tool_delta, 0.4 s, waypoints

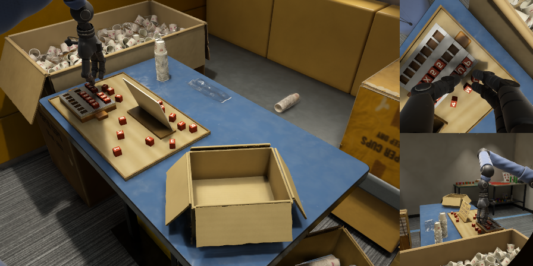R -412 653 1178, -5 100 6, 18 -5 98, 24, tips 0 -24 177, 15 22 178, -15 22 178. Base. Camera 1492, 0 62 78, 100 0 0

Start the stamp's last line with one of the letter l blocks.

R488529523500509470501t500500500i500500500m500500500 B500500500
